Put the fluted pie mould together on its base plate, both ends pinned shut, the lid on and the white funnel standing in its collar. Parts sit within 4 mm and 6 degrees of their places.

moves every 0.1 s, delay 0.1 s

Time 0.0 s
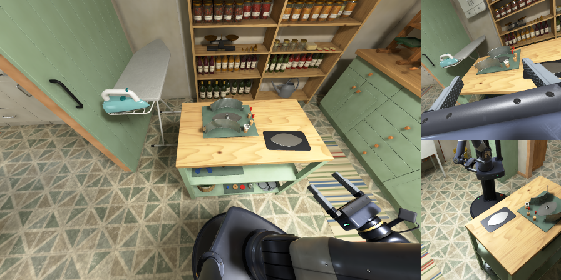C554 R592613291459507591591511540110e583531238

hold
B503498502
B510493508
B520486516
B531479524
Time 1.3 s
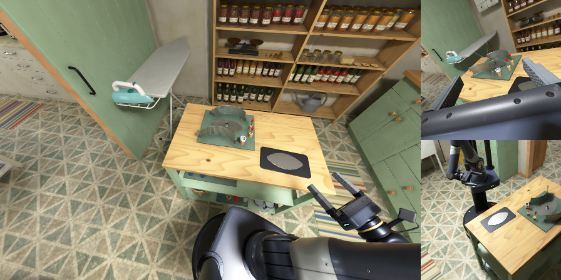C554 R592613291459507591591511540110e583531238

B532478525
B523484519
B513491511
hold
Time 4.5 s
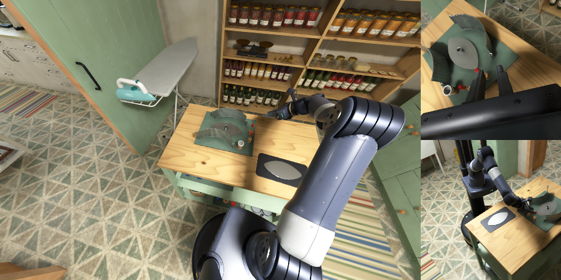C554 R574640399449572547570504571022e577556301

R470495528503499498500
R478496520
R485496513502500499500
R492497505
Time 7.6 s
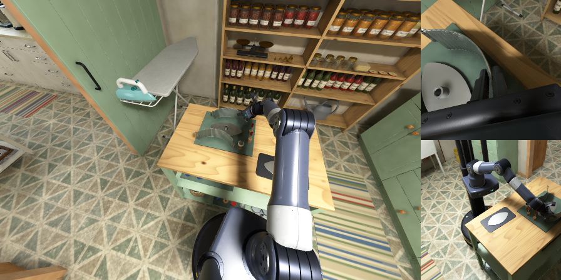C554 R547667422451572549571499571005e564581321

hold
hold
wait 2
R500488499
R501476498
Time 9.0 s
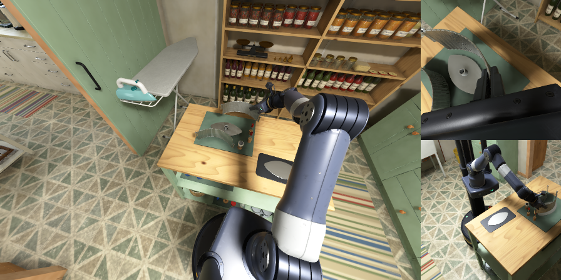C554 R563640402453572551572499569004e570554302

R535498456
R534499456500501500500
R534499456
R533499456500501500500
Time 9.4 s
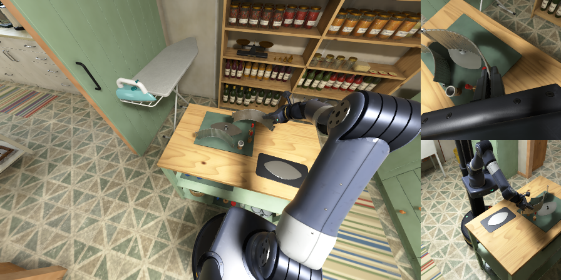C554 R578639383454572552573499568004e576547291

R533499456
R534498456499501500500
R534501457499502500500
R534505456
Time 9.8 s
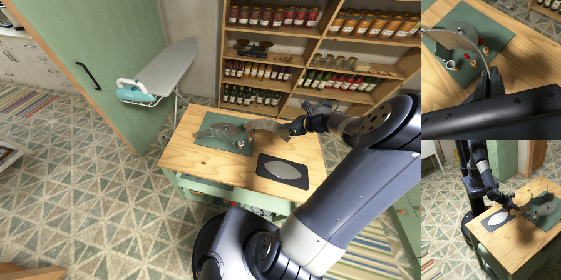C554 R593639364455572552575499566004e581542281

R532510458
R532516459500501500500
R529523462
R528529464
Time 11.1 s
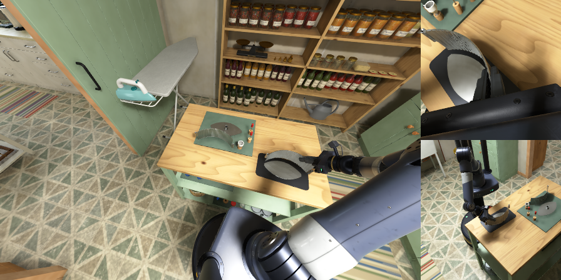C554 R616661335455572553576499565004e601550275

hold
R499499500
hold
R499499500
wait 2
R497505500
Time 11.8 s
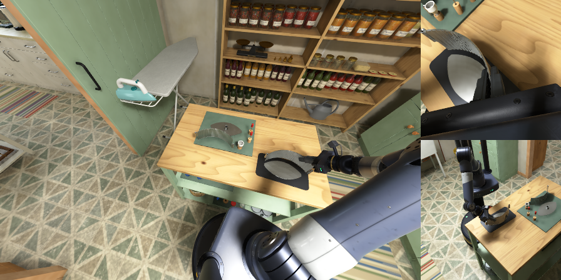C554 R616661336455572553576499565004e601550275

R495511501500500501500
R495511500
R497509499
R498508498
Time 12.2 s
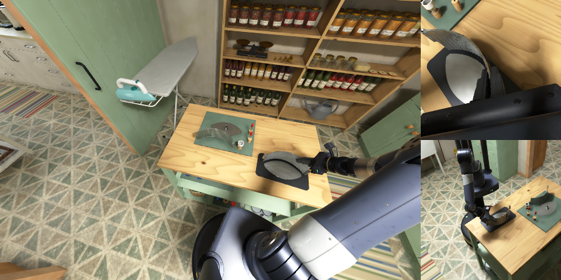C554 R614666336455572553576499565004e603553277

R498507497
R499504497
R500502498500499499500
hold
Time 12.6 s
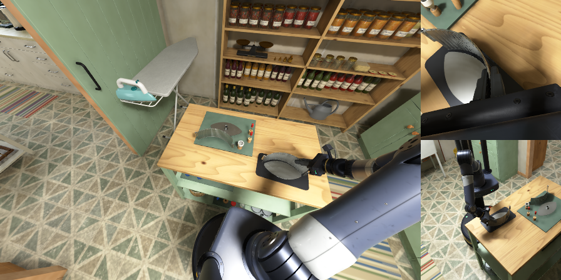C554 R614668335455572553575499566004e604554278

hold
R500500497
R500499496500499500500
R499499496
R499500497
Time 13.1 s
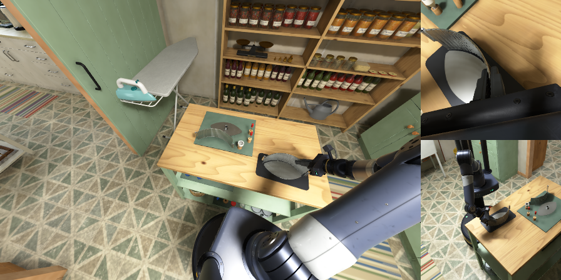C554 R614667334454572552575499566004e604554277

hold
R499500498
hold
hold
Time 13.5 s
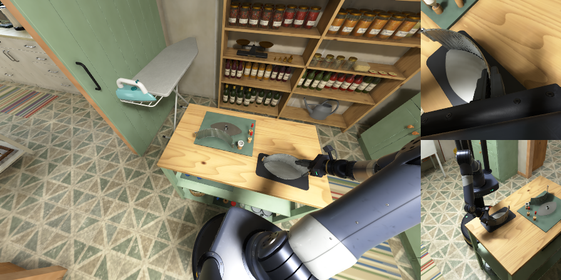C554 R614667334454572553575499566004e604554277

R500499499500500500500
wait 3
R499499500500500500518
hold
hold
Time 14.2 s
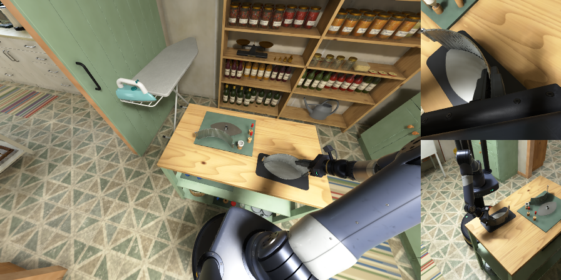C554 R613667334454572552575499566014e604554277

hold
hold
hold
R504493494
R509485488
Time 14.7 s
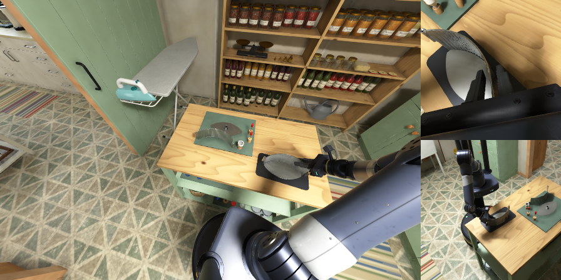C554 R614667334454572552575499566022e604553276

R511475483500499500500
R508469484500497500500
R487475499500494500500
R465484517500492500500
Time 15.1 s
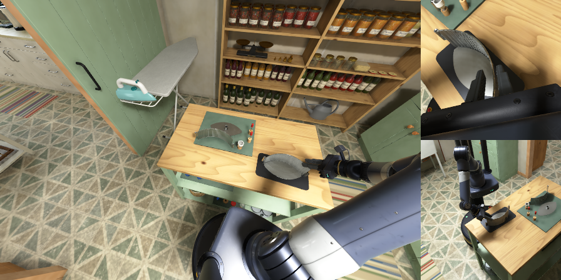C554 R617656328453572551573499569022e600547271

R455490526500490500500
R454491526500490500500
R454492526500491500500
R453492527500491500500
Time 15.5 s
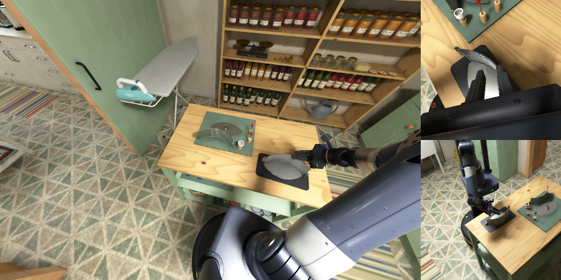C554 R598652339446572543562499578022e589544277

R454492526500490500500
R455492526500490501500
R454492526501490501500
R454492526501490500500
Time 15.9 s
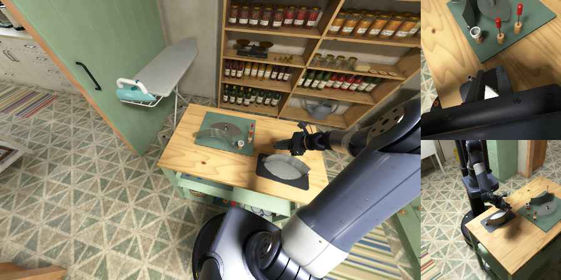C554 R578649351440572535550500587022e580543284

R454492526500490500500
R455492526500491500500
R455491526501491501500
R455491525501491501500
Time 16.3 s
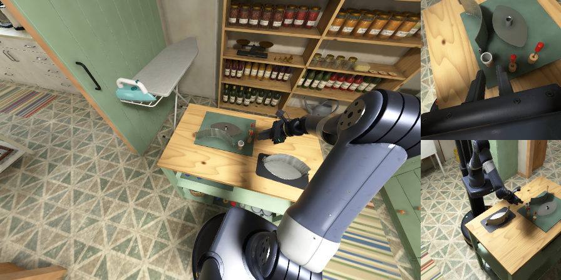C554 R557646362436572526536499593022e571545291

R456492525500491500500
R456492525500490500500
R461492522500491501500
R466493519501493501500
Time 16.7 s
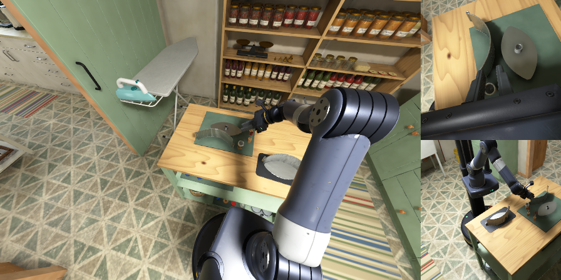C554 R538642373433572515522500598022e562549299

R474494515501495500500
R482496510500497500500
R491498504500498501500
R498498500
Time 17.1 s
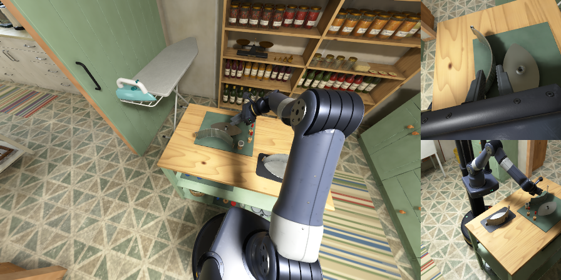C554 R528641380432572511515500599022e559552303

R501498499501500500500
hold
R499501499
R493507500
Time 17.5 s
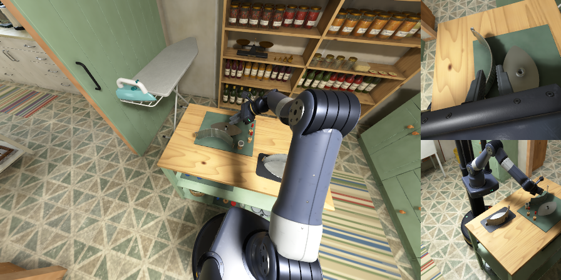C554 R527640380432572511515499599022e558552303

R486514501500499500500
R479522502
R473528504500499500500
R469532504500499500500
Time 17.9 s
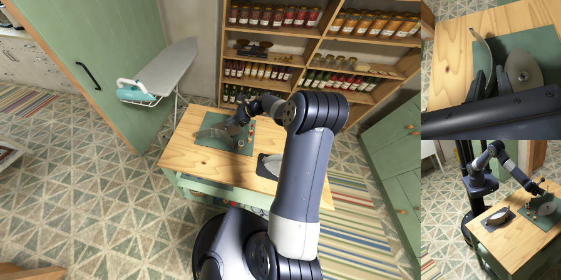C554 R520648381431572510514499599022e554557308

R468532504
R473527503
R478522502
R483517501
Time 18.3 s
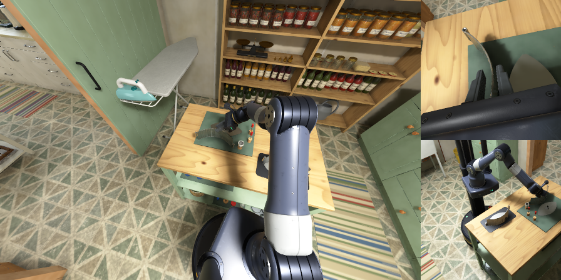C554 R507662383431572509513500599022e548565313

R486513501
R493506500
hold
hold
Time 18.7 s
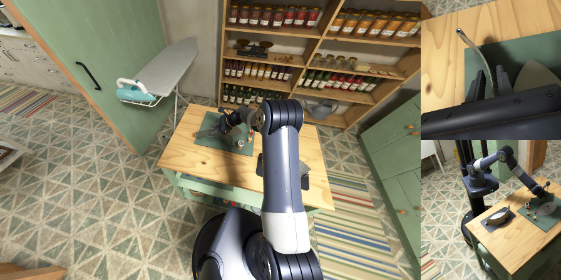C554 R502667383432572509513499599022e546567315

R500499499500500500478
hold
hold
hold
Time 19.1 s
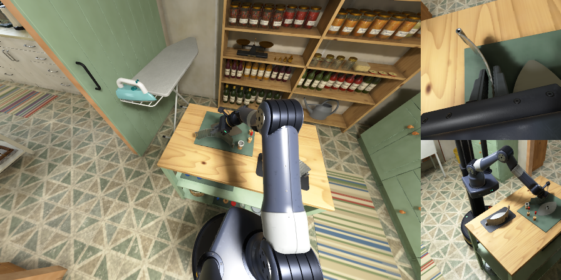C554 R502667383432572509513500599006e546567315

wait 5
R501499499
R502499499
hold
hold
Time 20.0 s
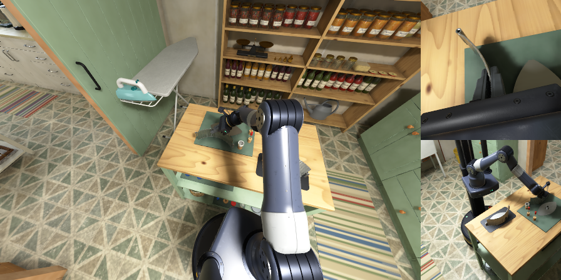C554 R503667383431572509513500599005e546567315

hold
R501487498
R502475498501502500500
R506468495500507501500
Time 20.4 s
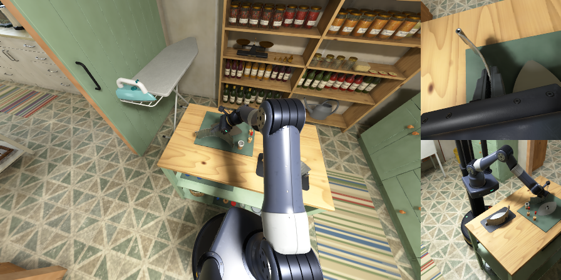C554 R503660383432572512516499599005e546564313

R511469492499512501500
R515478490498516501500
R516489488497519501500
R517495488495520501500
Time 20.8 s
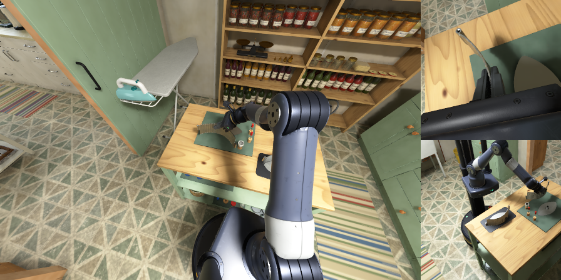C554 R509653380435572524537502593005e548552304

R517496487495519501500
R517496487495519501500
R518495487495519501500
R518495487495519501500
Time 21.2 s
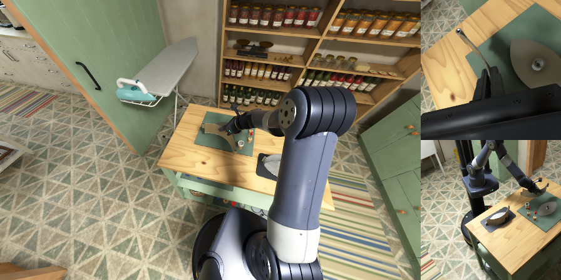C554 R516651375443573537562510578005e550545296

R518496487496520501500
R518496486496520501500
R519496486496520501500
R519496486497519501500
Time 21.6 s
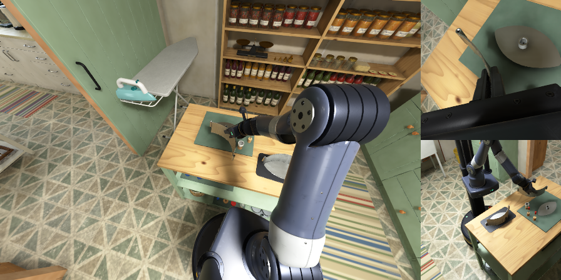C554 R524650369455575549583515554005e550539288

R520496485497520501500
R520495485497520501500
R520495485497520501500
R519496485498520501500
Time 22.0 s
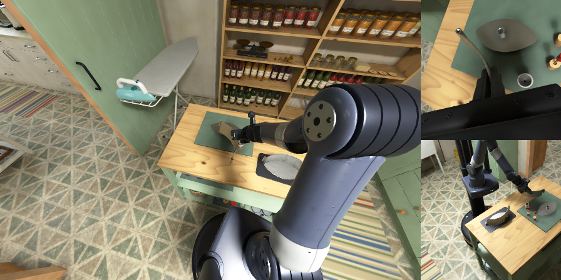C554 R533648363470577557595518526005e550535280

R520496485498520501500
R521496484498520501500
R521496484499520500500
R520496484499520500500
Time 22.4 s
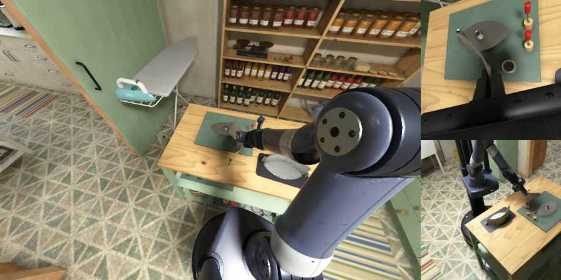C554 R542647357488578562598519495005e549531273

R521496483499520501500
R521496483500520501500
R521496482500521501500
R521496483500520501500
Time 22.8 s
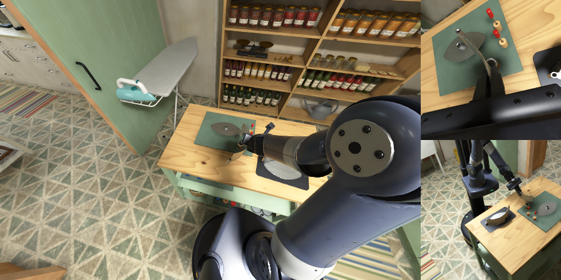C554 R551645350507578563592520465005e549529266

R521496483500520500500
R522497482501521500500
R521496482501520500500
R521495482501520500500
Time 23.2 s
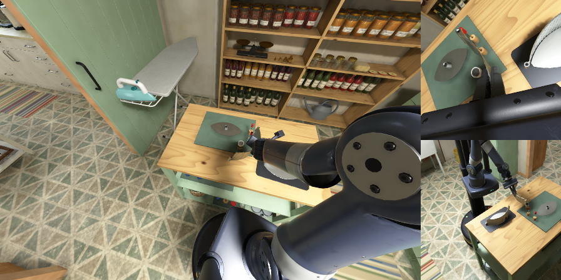C554 R560643343525577558576521439005e548527261

R520495482501520500500
R521496482502520500500
R521496482502520500500
R520495482502521500500
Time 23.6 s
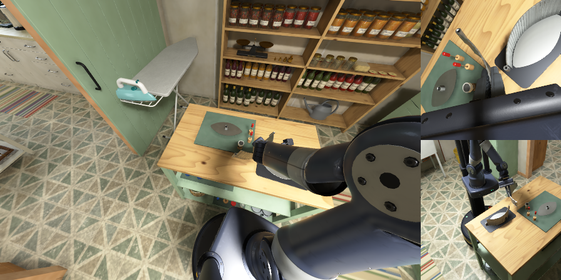C554 R569641335542576550555523419005e548527259

R519495482501521499500
R519496482501520499500
R519497482501520499500
R520499481500520499500
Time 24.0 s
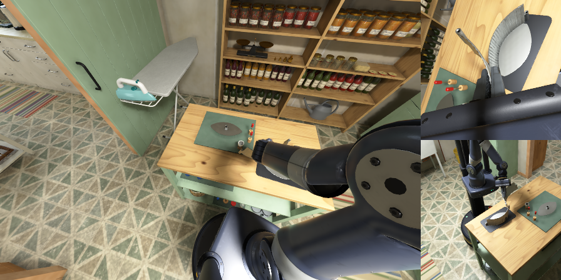C554 R579640326558574534524524406005e548526258

R520502481498519498500
R518507481495519498500
R517511481492518498500
R518516479489517498500
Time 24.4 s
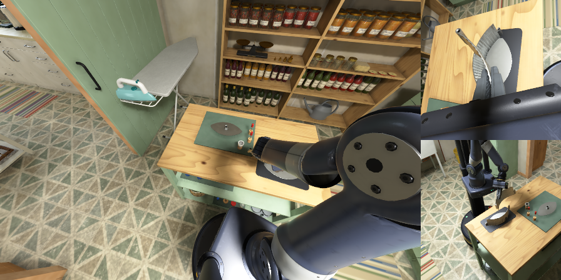C554 R586643319566574512500516401005e549528265

R520522478488515498500
R521528478490512499500
R521531479493509499500
R516527484497505499500
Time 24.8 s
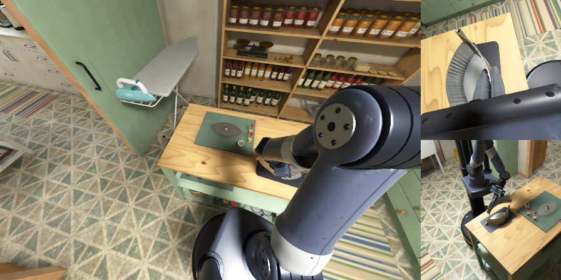C554 R595654310568572488481502402005e553535281

R511520488499502500500
R505510493
hold
hold
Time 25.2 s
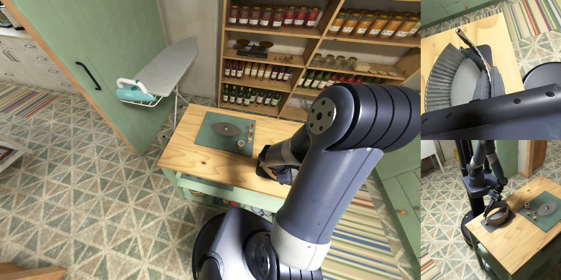C554 R598660307568572486480501402005e555538286

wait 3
R501499500
hold
R500500500
hold
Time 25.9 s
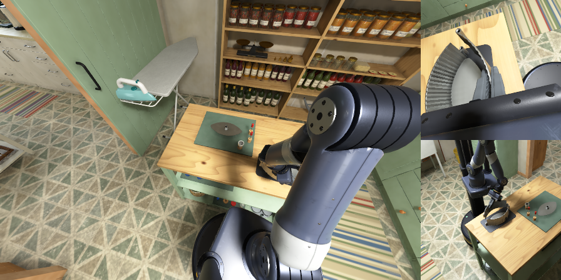C554 R598660307568572486480501402005e555538286

hold
R504505502
R508511504500499499500
R508513504
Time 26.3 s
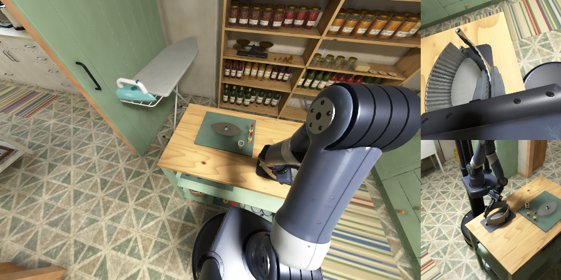C554 R599662308568572487480501402005e556540289

R505511503500499499500
R502509502
R501507502
R501504501
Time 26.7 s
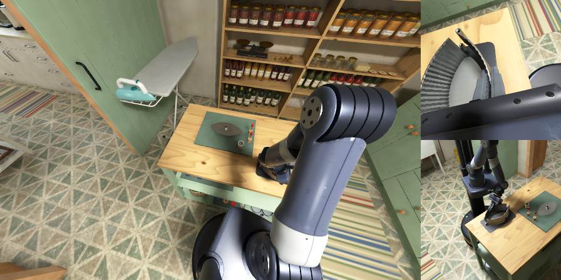C554 R600667309569571487481500402005e557544294

hold
hold
R502499502
R503498505
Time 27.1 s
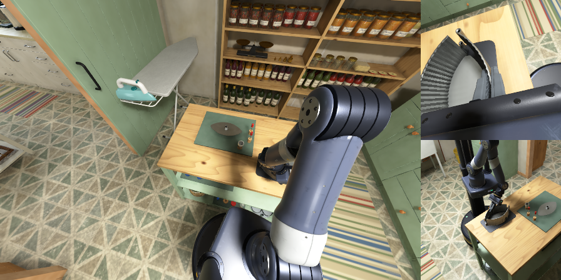C554 R601667310569571487481501402005e557544294

R504498507
R503498507
R502500505
R501501502
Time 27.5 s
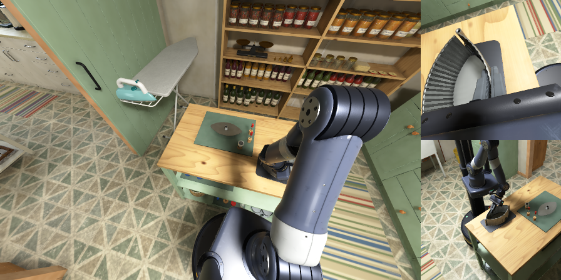C554 R602667313569571487481500402005e558545295

hold
hold
hold
R500500500500500500517
hold
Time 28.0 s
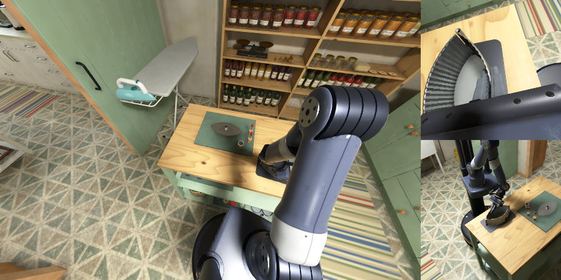C554 R602667313569571487481501402007e558545295

hold
R501499499
hold
hold
hold
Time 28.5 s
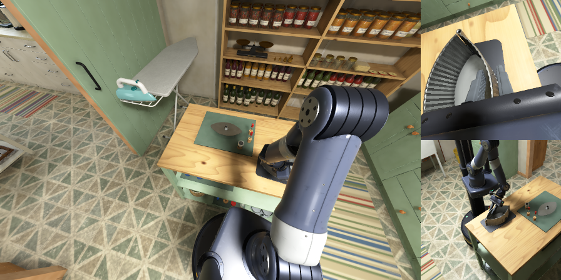C554 R602667313569571487481501402022e558545295

hold
R493493500
R486485501
R478478503
R473474506500498500511
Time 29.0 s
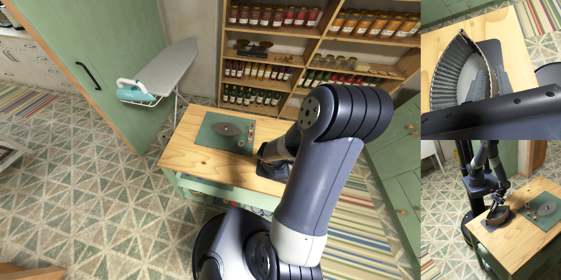C554 R596662314569571487481501402022e554541291

R470476515500493500500
R469480523500488499500
R471487527500485499500
R473490529500483499500
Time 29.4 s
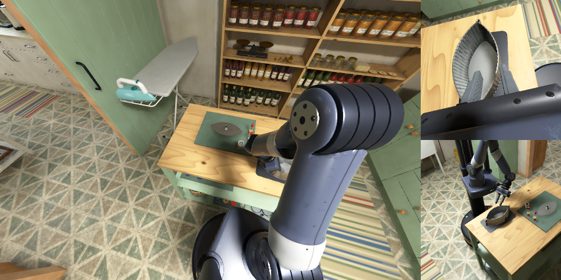C554 R583653324571570499498501400033e545537285

R474491530500483499500
R474491530500482499500
R474492530500482499500
R473492529501482499500
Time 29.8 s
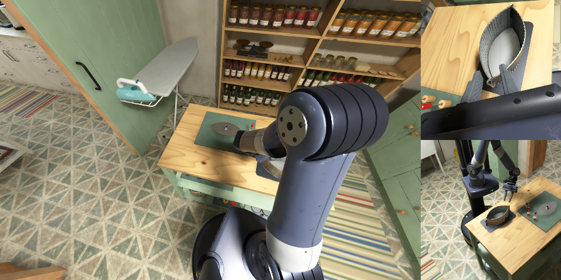C554 R570649338570569520527500404033e540537283

R472492529501482499500
R472491530500482499500
R473491529500483499500
R473491529501483499500
